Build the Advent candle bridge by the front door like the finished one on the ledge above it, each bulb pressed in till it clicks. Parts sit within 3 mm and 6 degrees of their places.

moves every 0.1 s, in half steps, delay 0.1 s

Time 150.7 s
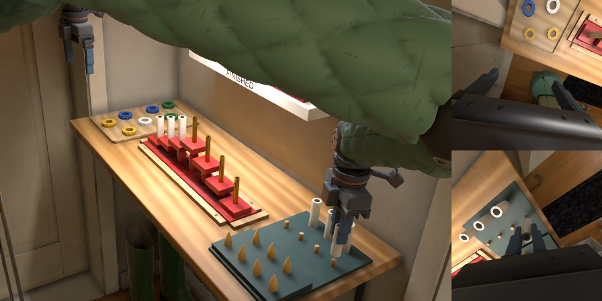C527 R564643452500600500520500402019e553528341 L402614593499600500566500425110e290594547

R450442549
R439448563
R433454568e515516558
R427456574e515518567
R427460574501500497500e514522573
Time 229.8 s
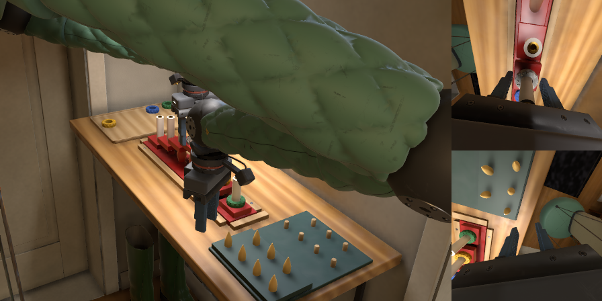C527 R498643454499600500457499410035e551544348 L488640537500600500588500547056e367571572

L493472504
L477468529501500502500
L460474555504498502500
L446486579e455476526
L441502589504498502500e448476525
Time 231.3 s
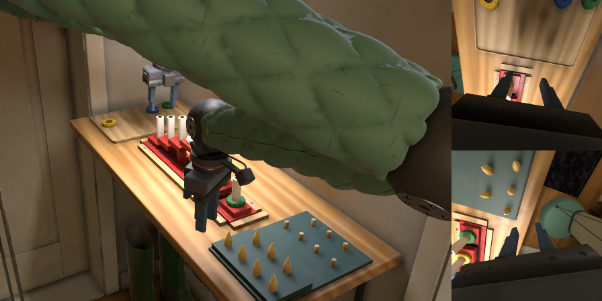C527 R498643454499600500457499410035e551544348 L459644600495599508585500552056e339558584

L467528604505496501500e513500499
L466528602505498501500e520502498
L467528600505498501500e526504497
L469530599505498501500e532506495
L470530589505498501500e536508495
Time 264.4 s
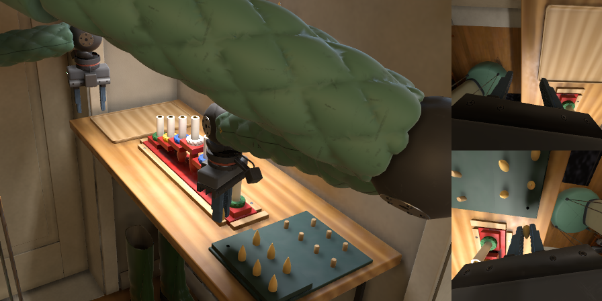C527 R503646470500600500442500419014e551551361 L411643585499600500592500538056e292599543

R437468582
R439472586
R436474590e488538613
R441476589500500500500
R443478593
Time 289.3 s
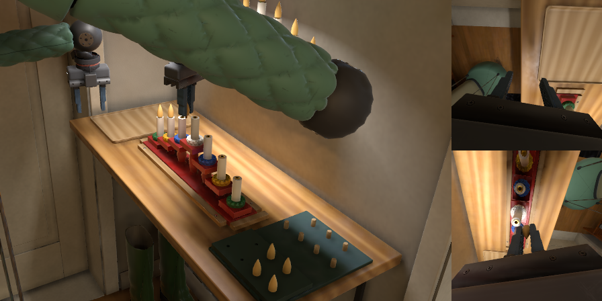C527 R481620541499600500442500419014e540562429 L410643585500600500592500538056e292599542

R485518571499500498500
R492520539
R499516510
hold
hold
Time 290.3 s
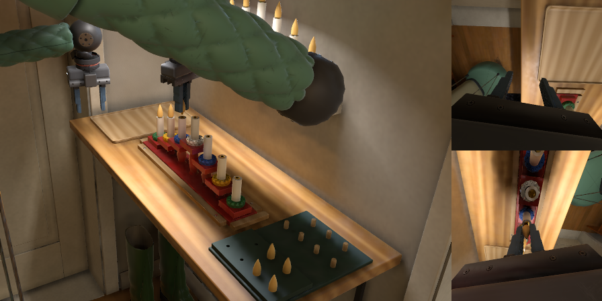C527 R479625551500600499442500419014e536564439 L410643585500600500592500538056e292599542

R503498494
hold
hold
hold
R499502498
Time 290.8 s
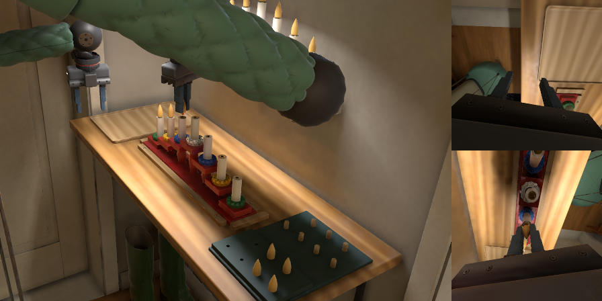C527 R479625551500600500442500419014e536564438 L410643585500600500592500538056e292599542

R499506498
R499508498
R501510497
R500518496
R500524496
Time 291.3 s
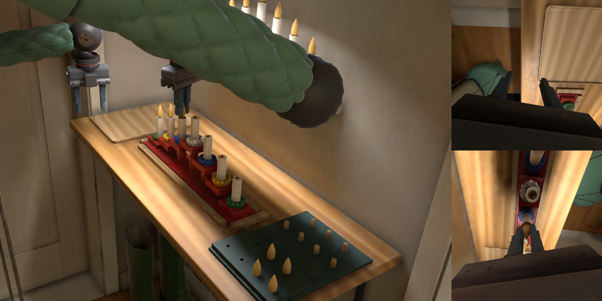C527 R479628551500600499442500419014e535565438 L410643585500600500592500538056e292599542

R501524497
R501530497500502500500
R501532497
hold
hold
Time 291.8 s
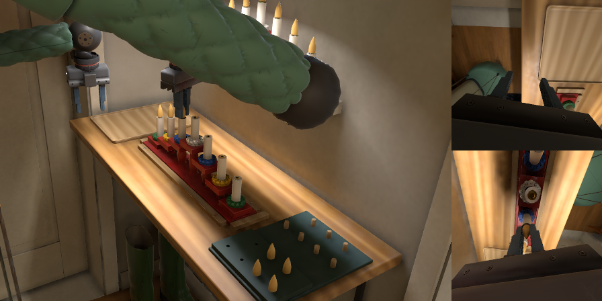C527 R479629551501600500441500419014e535566438 L410643585500600500592500538056e292599542

hold
R501514497
R501500497501500502514
R501498497
R501496497502500499500
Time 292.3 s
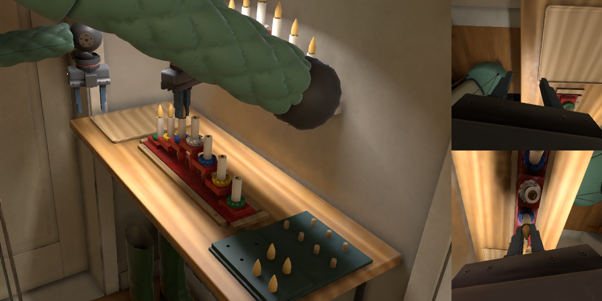C527 R479629551500600499442499419028e535566438 L411644586500600500592500538056e292599543

hold
R496490493
R499482494
R503472494
R522464483
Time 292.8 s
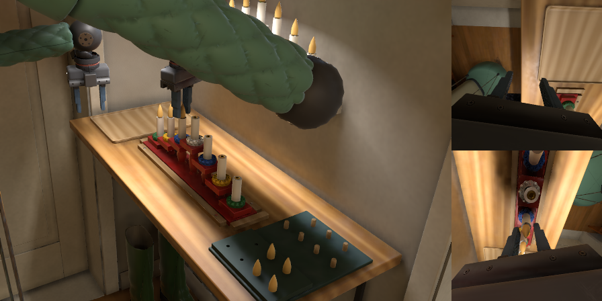C527 R479626551500600500442500419028e536564438 L410643585500600500592500538056e292599542

R540464465
R551466441
R548472419
R547478404
R544484399
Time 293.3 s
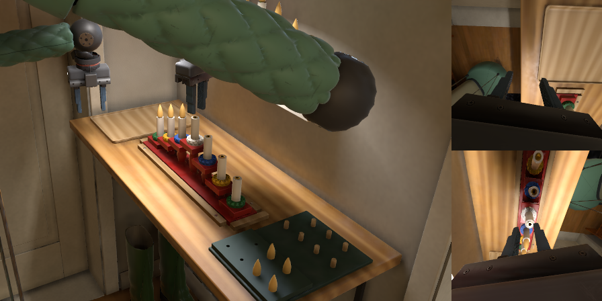C527 R491618534500600500442500419028e546559420 L411643585500600500592500538056e292599542

R544492396
R545500398
R545508398
R545516401
R546522402
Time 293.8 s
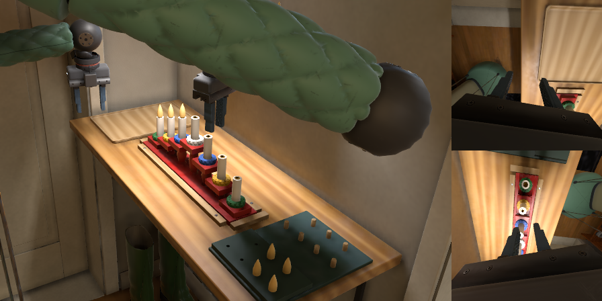C527 R503619507500600500442500419028e553553391 L411643585500600500592500538056e292599542

R547528404
R546534407
R548540408
R547544409
R546546411
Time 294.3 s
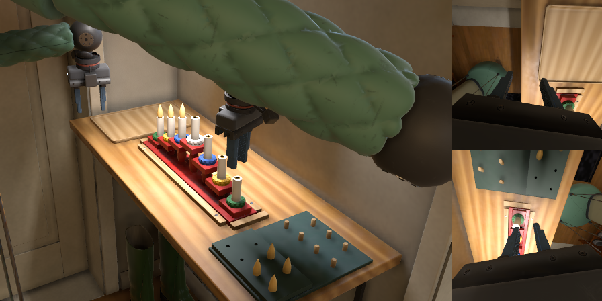C527 R516630482500600500442500419028e553547364 L411643585500600500592500538056e292599542

R545548414
R545550417
R542550421
R540550424
R534546434
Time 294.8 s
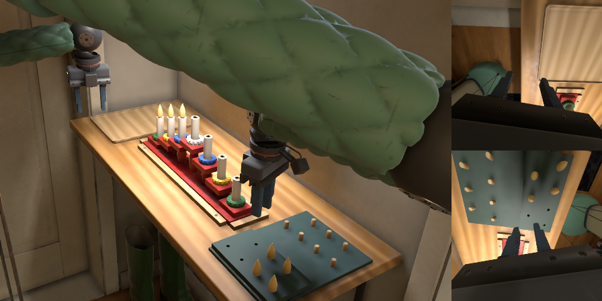C527 R528644460500600500442500419028e551541345 L411643585500600500592500538056e292599542

R527538447
R513524470
R503512489
R497504499
hold
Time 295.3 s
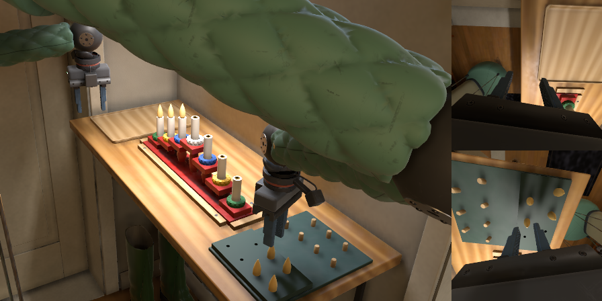C527 R532650453500600500442500419028e549540340 L411643585499600500592500538056e292599542

hold
hold
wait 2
R494496501
hold
R497496502
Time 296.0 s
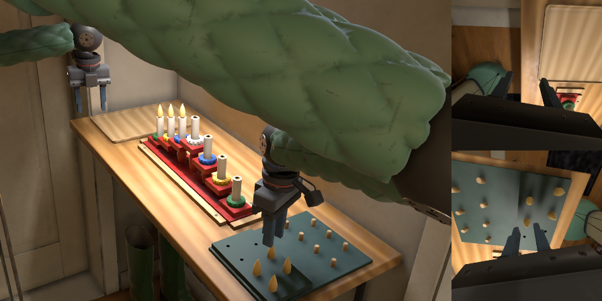C527 R532650453500600500442500419028e549540341 L411643585499600500592500538056e292599542

hold
hold
R497518499e503510517
R497536499
R497540499
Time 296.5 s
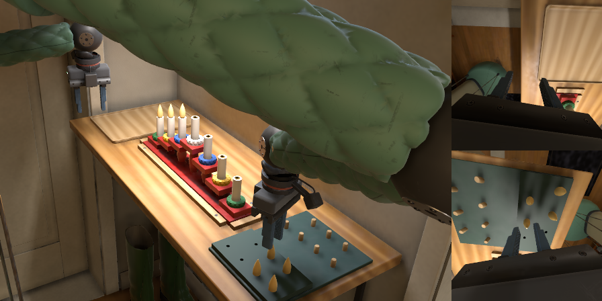C527 R532654453500600500442500419028e550541342 L411643585499600500592500538056e292599542

R497534499
R497522499
R497512499
hold
hold
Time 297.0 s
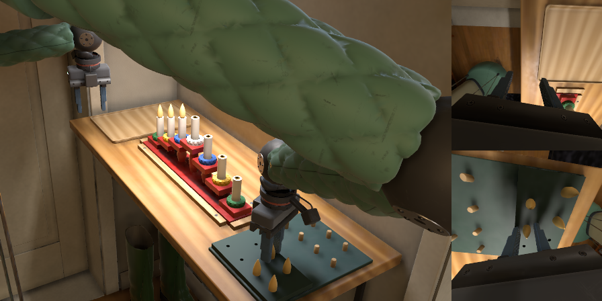C527 R532661453500600500442500419028e549544344 L411643585499600500592500538056e292599542

R498496501500500500472
hold
hold
hold
R497494499
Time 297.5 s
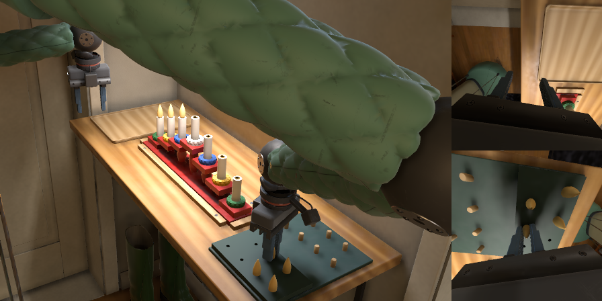C527 R532661453500600500442500419014e549544344 L411643585499600500592500538056e292599542

R497484499
R497474499
R497462499
R495452503
R483442526
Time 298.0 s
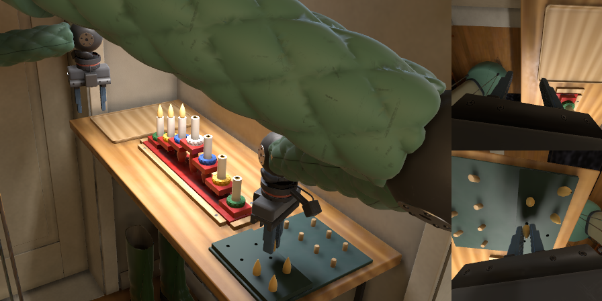C527 R532653453500600500442500419014e549541342 L411643585499600500592500538056e292599542

R469438555
R457440578
R453448587e514528580
R449456592
R449458592
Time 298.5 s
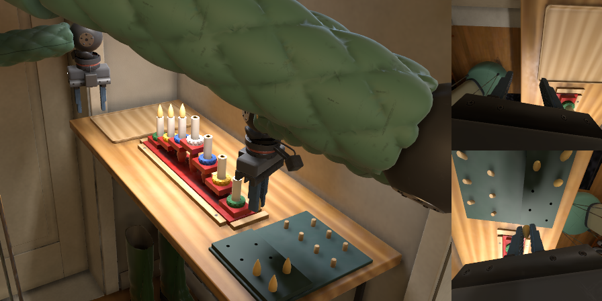C527 R522639473500600500442500419014e552546357 L411643585499600500592500538056e292599543

R447458593
R449460592
R451462591
R450460593
R448460594
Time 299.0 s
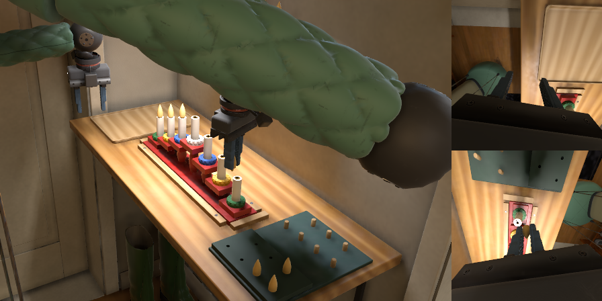C527 R508629498500600500442500419014e552554382 L411643585499600500592500538056e292599542

R449462592
R449460592
R451462591
R449462592e480506610
R451464591
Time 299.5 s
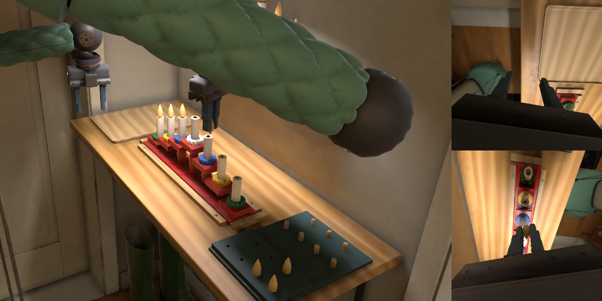C527 R495620524500600500442500419014e548558410 L411643585499600500592500538056e292599542

R457474578
R464486562
R479500535
R494510510
hold
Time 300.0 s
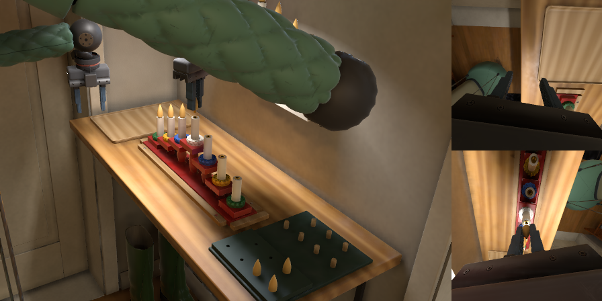C527 R487618538500600499441500419014e544560425 L410643585500600500592500538056e292599542

hold
hold
hold
hold
hold
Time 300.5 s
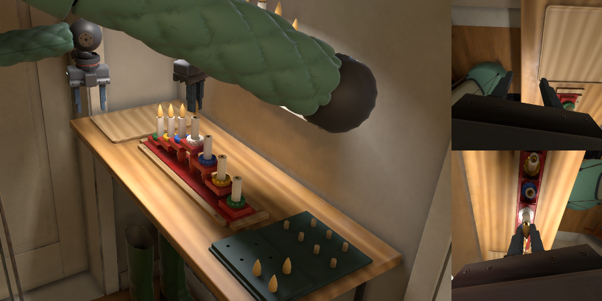C527 R487618538500600500442500419014e544560425 L410643585500600500592500538056e292599542

R502498496
R503500494
hold
hold
hold
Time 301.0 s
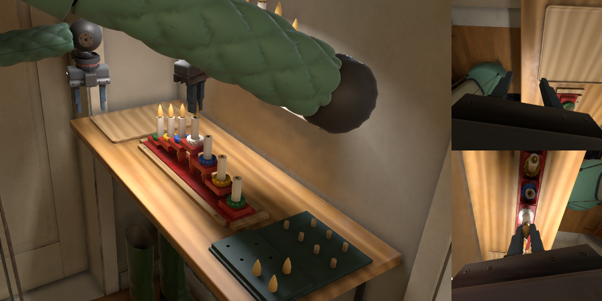C527 R488619537500600500442500419014e544560424 L410643585500600500592500538056e292599542

R499500498
R499504498
R499508498
R501510497
R501518497
R501524497
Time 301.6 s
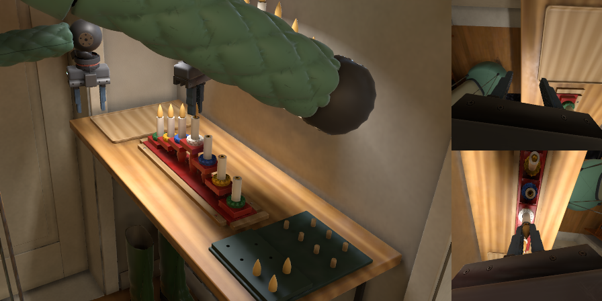C527 R488621538500600500442500419014e543561424 L410643585500600500592500538056e292599542

R499524498
R501530497
R501532497
hold
hold
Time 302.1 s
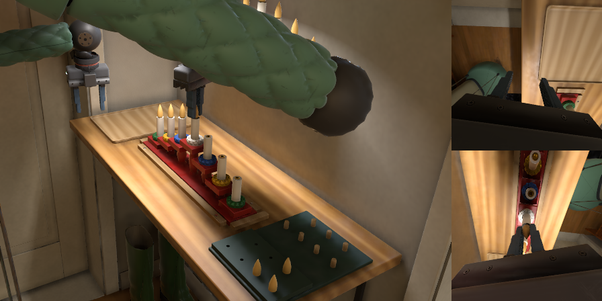C527 R488622538500600500442500419014e543561425 L410643585500600500592500538056e292599542

hold
R501512497
R501498497500500500513
R501494497
hold
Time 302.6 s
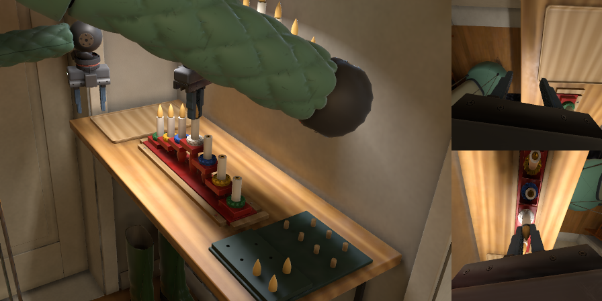C527 R488623538500600499442499419027e543562424 L411644586500600500592500538056e292599542

hold
R496490493
R499480494
R504474495
R522480483
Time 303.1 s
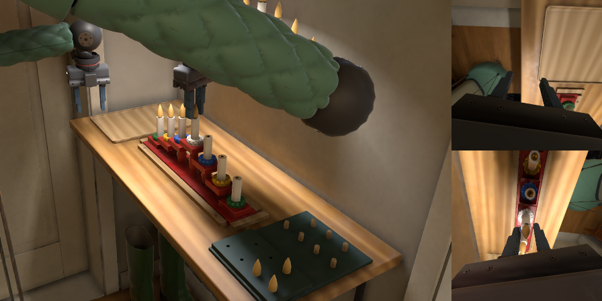C527 R488620537500600500442500419028e544560424 L410643585500600500592500538056e292599542

R542494464
R553506435
R550514414
R549520400
R544524399
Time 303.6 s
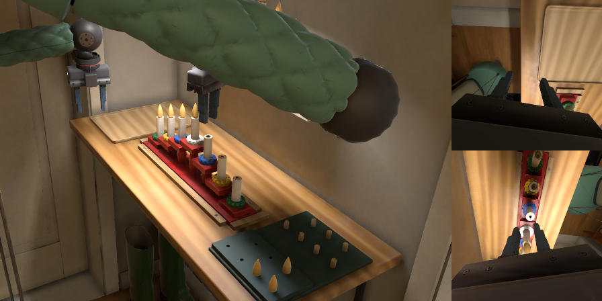C527 R499621523500600500442500419028e550557404 L411643585500600500592500538056e292599542

R538528397
R535528397
R534530398
R534530398
R531530397
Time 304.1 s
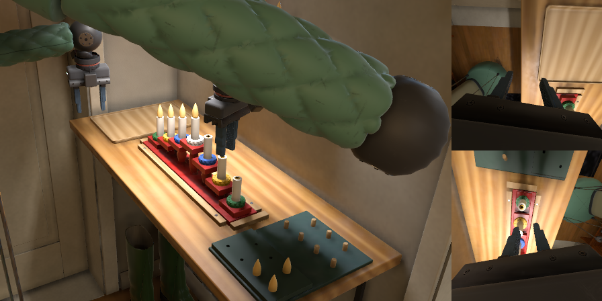C527 R509629496500600500442500419028e553552376 L411643585500600500592500538056e292599542

R529530398
R528532396
R525532398
R524532401
R524534397500500500500
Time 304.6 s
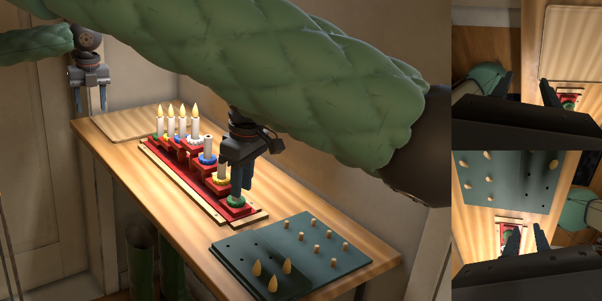C527 R517638468500600500442500419028e551544351 L411643585500600500592500538056e292599542

R523534399
R522534402
R519532413
R516526431
R508518461
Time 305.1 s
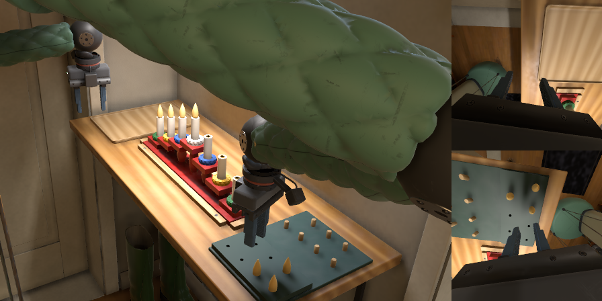C527 R523648443500600500442500419028e548535332 L411643585500600500592500538056e292599542

R501512486
hold
R497500502
hold
hold
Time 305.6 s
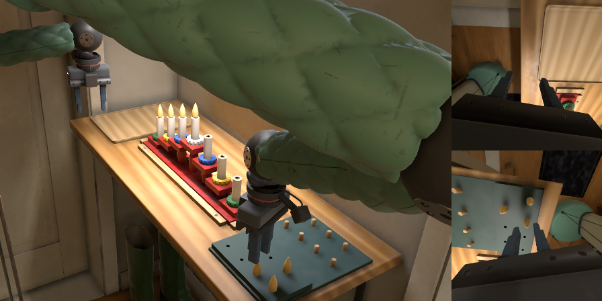C527 R524650440500600500442500419028e547535332 L411643585499600500592500538056e292599542

hold
hold
hold
R495496503
hold
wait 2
